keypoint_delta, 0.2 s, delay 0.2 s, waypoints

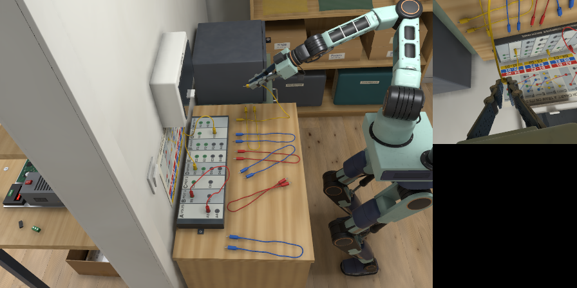R 59 977 1159, -80 60 7, -3 7 -100, 12. Base. Camera 2005, -7 75 65, 100 10 0

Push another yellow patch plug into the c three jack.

R520390500500501488500499512 B500500500
